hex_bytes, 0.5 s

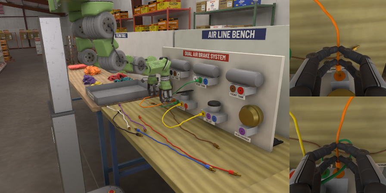R 122 468 1442, 0 100 0, -43 0 90, 0, tips 19 -9 145, 18 6 144, -18 8 145, -18 -9 145. L 42 468 1608, 1 100 0, -33 0 94, 0, tips 19 8 145, 18 -6 144, -18 -7 146, -18 9 146. Base. Camera 1360, -1 28 96, 100 4 0

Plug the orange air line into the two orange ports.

7B28047FD800800800FFF8008008008008008008008008008008008007BF8097F7800800800FFF800800800800800800800800800800800800800800800
